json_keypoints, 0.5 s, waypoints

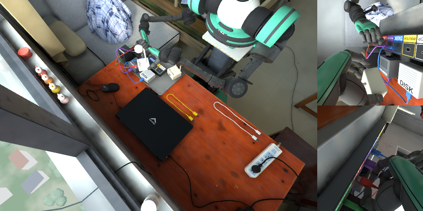R 439 -375 64, 94 2 -34, -5 100 -6, 3, tips 21 34 106, 20 59 107, 7 45 62, -10 43 55, -22 42 51. L 486 -204 147, 55 -39 -74, 53 84 -5, 55, tips 17 -13 124, 22 -83 125, 5 -83 125, -12 -79 122, -27 -78 109. Base. Camera 838 285 878, -26 -32 -91, -72 69 -3
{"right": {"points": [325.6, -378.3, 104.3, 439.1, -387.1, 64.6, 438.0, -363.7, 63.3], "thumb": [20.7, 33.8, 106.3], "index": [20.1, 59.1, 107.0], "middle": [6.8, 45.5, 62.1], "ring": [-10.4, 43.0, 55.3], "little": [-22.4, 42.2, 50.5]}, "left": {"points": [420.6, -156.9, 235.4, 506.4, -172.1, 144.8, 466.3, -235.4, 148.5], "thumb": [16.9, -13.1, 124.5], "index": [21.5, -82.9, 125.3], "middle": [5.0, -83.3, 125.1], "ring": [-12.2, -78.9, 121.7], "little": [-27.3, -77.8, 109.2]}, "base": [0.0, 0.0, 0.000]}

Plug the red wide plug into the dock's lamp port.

{"right": {"points": [325.7, -379.1, 100.4, 439.1, -386.0, 60.4, 438.0, -364.8, 59.4], "thumb": [21.6, 50.7, 97.3], "index": [22.0, 43.0, 96.0], "middle": [6.0, 44.5, 62.7], "ring": [-9.7, 42.1, 55.0], "little": [-22.0, 42.1, 50.7]}, "left": {"points": [419.4, -156.3, 235.7, 501.9, -177.5, 146.0, 469.5, -228.6, 148.7], "thumb": [20.2, -70.2, 99.4], "index": [20.7, -48.8, 116.5], "middle": [4.4, -63.1, 119.6], "ring": [-12.0, -70.7, 120.5], "little": [-27.4, -77.6, 109.2]}, "base": [-0.2, 0.4, 0.000]}
